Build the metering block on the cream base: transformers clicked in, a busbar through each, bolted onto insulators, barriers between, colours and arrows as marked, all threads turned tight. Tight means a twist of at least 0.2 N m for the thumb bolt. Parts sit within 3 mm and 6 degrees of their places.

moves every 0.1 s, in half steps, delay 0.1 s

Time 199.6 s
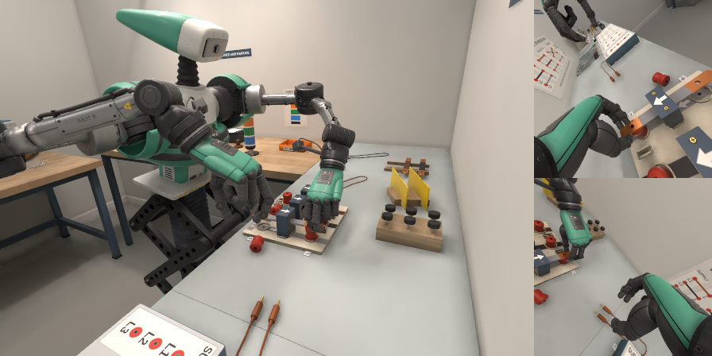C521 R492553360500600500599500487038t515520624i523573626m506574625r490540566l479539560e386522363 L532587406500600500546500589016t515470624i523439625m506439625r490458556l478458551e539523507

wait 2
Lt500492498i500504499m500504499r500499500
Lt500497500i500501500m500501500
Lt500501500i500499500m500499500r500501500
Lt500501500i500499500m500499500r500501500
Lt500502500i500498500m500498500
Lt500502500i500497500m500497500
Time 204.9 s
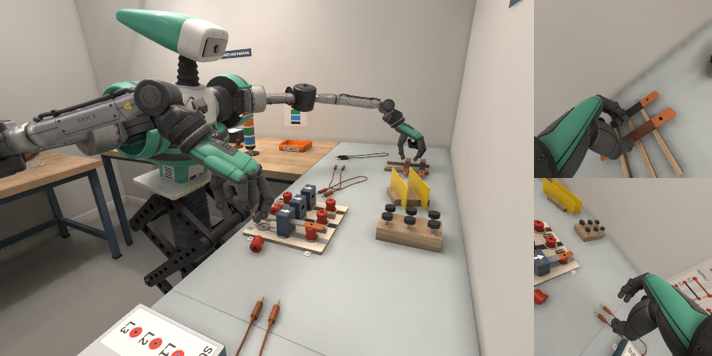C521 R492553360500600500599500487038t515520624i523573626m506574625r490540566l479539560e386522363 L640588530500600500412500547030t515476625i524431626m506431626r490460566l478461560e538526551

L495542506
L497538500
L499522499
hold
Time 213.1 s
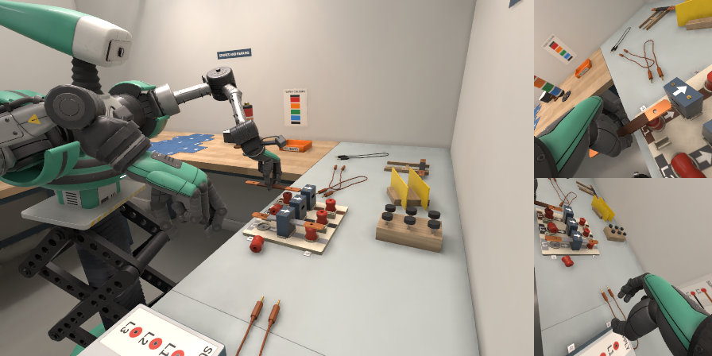C521 R473553348500600500598500521038t515520624i523573626m506574625r490540566l479539560e373522315 L503585466500600500453500412016t515469624i524439625m506438625r490457556l478458551e462506517

hold
hold
L503510500503498503500
L507520498504496504500e507508480
L512520495e507506477
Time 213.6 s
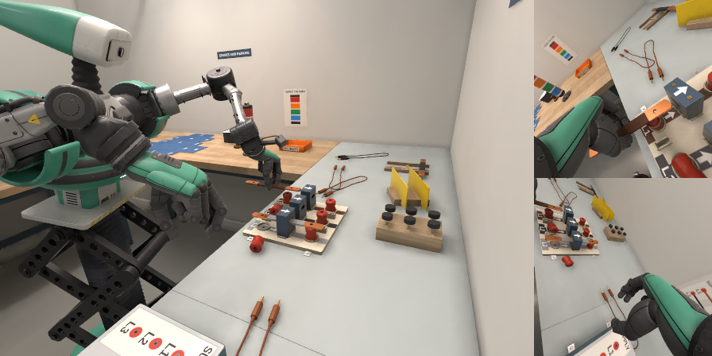C521 R473553348500600500598500521038t515520624i523573626m506574625r490540566l479539560e373522315 L503585466500600501454500411016t515469624i524439625m506438625r490457556l478458551e463507516

L516508491
L518500489
L518500489
L519500490
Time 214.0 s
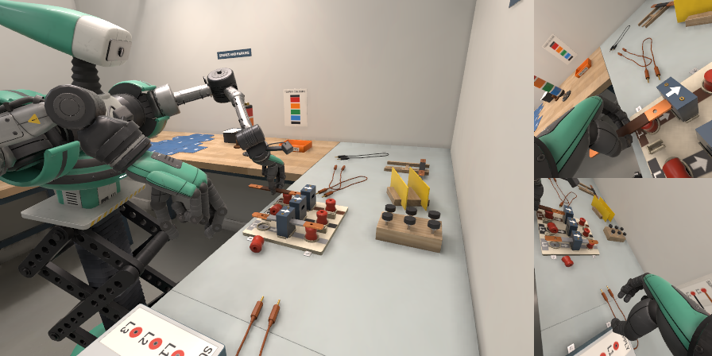C521 R473553348500600500598500521038t515520624i523573626m506574625r490540566l479539560e372522315 L506588464498600502455501411016t515469624i524439625m506438625r490457556l478458551e464508512

L518500492500500497500
L511498494
hold
L500498500
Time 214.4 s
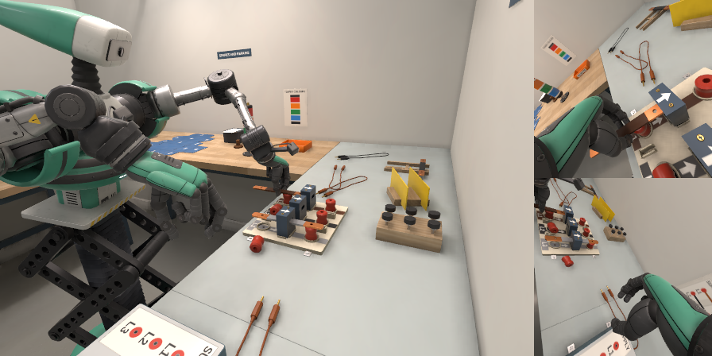C521 R473553348500600500598500521038t515520624i523573626m506574625r490540566l479539560e372522315 L509588463499600502455502411016t515469624i524439625m506438625r490457556l478458551e465509510

hold
L500500500t500491498i499504499m500503499
Lt500497500i500501500m500501500
Lt500501500i500499500m500499500
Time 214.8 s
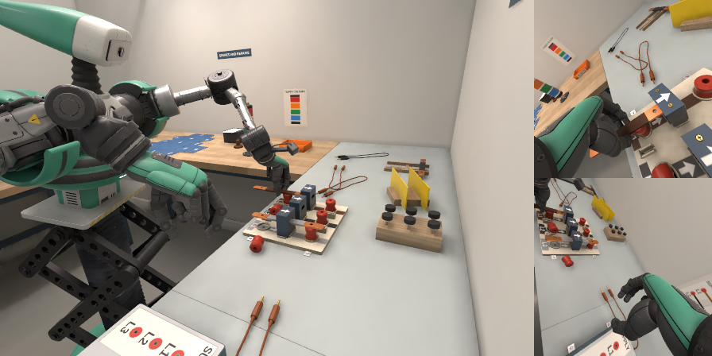C521 R473553348500600500598500521038t515520624i523573626m506574625r490540566l479539560e372522315 L509588463500600502455502411016t515469624i524439625m506438625r490457556l478458551e465509510

Lt500501500i500499500m500499500
Lt500502500i500498500m500498500
Lt500502500i500498500m500498500
Lt500505500i500494500m500495500r500501501l500501501
Lr500501502
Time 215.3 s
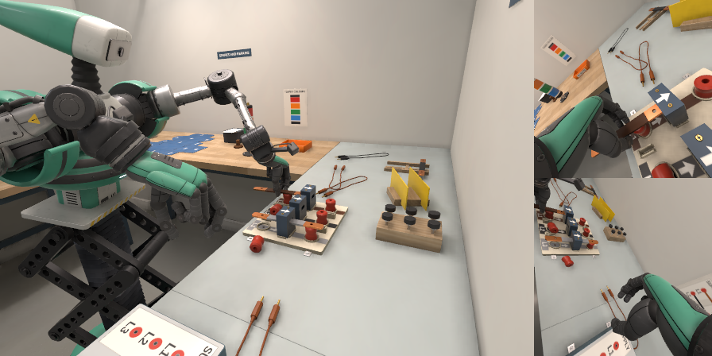C521 R473553348500600500598500521038t515520624i523573626m506574625r490540566l479539560e372522315 L509588463500600502455502411022t515472625i524436626m506435626r490457556l478458551e465509510

Lm500496500r500502506l501502505
Lr500501504l501501504
Lr500501507
Lr500501505l501501503
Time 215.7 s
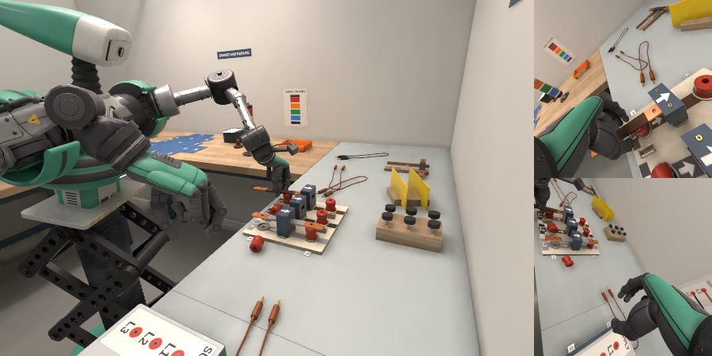C521 R473553348500600500598500521038t515520624i523573626m506574625r490540566l479539560e372522315 L509588463500600502455502411030t514476625i524431626m506431626r490459561l478460555e465509510

L497500503
L484500509l501501503
L468500517r500500501l500500502
L452500524499502501500
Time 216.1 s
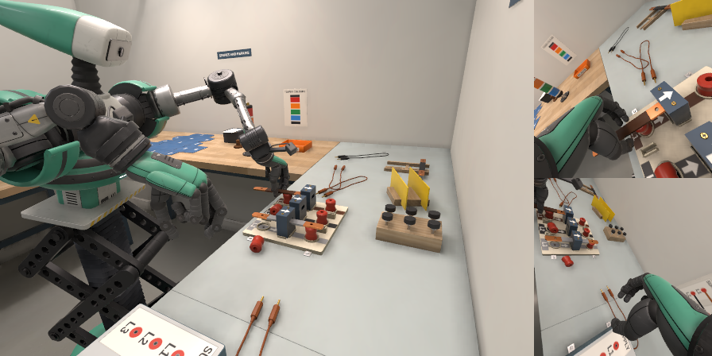C521 R473553348500600500598500521038t515520624i523573626m506574625r490540566l479539560e372522315 L507588464500600502455502411030t514476625i524431626m506430626r490460565l479462558e464509511

L445500528e488488537
L444500530
L445502528499500501500
L452500524
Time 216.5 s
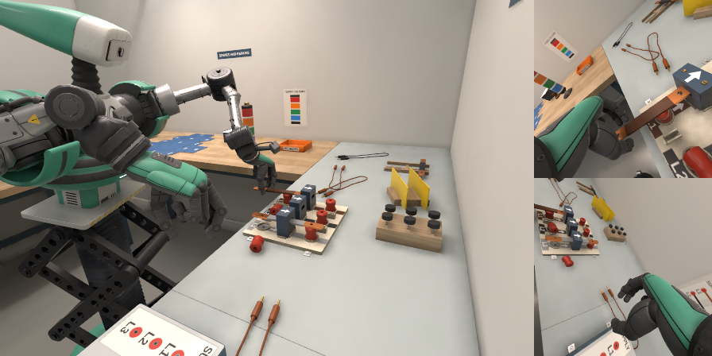C521 R473553348500600500598500521038t515520624i523573626m506574625r490540566l479539560e372522315 L496589469499600501454501411030t514476625i524431626m506430626r490460566l479461559e462507518

L463500520
L479500511
L493500505500500500500
hold
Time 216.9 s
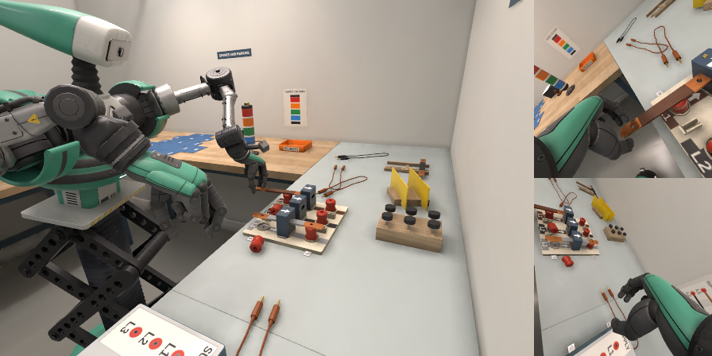C521 R473553348500600500598500521038t515520624i523573626m506574625r490540566l479539560e372522315 L490589473499600500454500411030t514476625i524431626m506430626r490460566l479461559e460507524

hold
L500502500
L499504499
hold
hold
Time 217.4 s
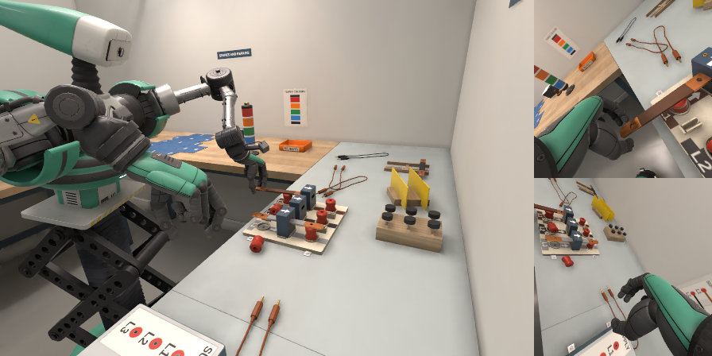C521 R473553348500600500598500521038t515520624i523573626m506574625r490540566l479539560e373522315 L490589473499600500454500411030t514476625i524431626m506430626r490460566l479461559e460507524

hold
Lt501494500i500506500m500506500
hold
Lt500494500i500507500m500506500
Lt500495500i500505500m500505500
Lt500497499i500503499m500503499
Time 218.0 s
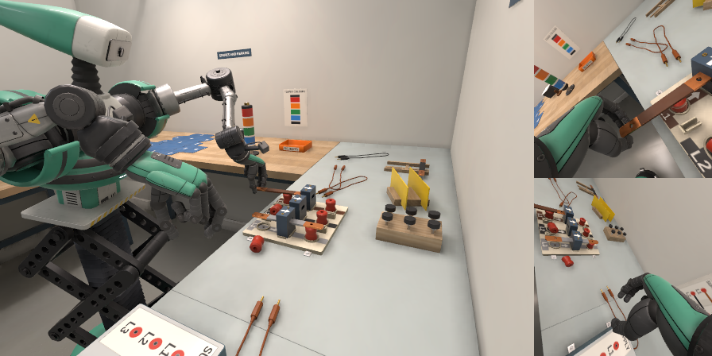C521 R473553348500600500598500521038t515520624i523573626m506574625r490540566l479539560e373522315 L490589472499600501454500411019t515470625i524436626m506436626r490460566l479461559e460507524

Lt501493498i499504498m500504498r500500498l500499499
Lt501488496i499506498m500505497r500500497l501500497
Li499505498l501499497
L508500497499500499500i499506498r500500497
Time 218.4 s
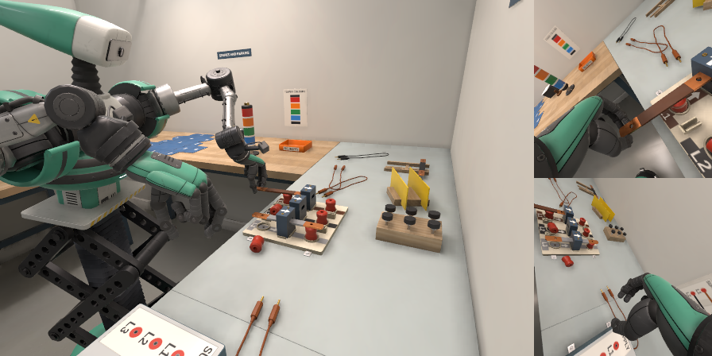C521 R473553348500600500598500521038t515520624i523573626m506574625r490540566l479539560e373522315 L490589472499600500454500411016t515469624i524438625m506438625r490460564l479461558e460507524

L522498490m499505498r500500497l501500498
L533498484497502500500l500500498
L537498482r500500497l500500498e507496477
L536498481
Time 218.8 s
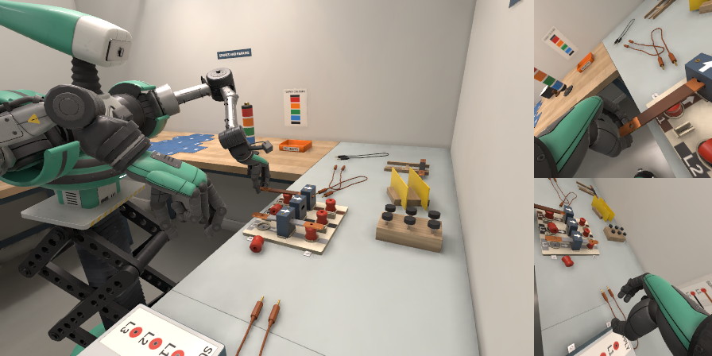C521 R473553348500600500598500521038t515520624i523573626m506574625r490540566l479539560e372522315 L494589471499600499454499411016t515469624i523438625m506438625r490460561l479461555e461508523

L537498480r500499497l500499498
L536500481
L536496481
L536494481r499499498l500499498
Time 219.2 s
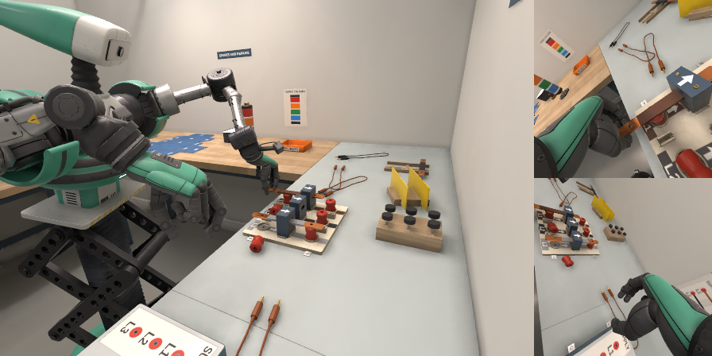C521 R473553348500600500598500521038t515520624i523573626m506574625r490540566l479539560e372522315 L501589467499600499453499412016t515469624i523438625m506438625r490459558l479460553e463508517

L534492483
L533492484
L530496484
L522500487r500498499
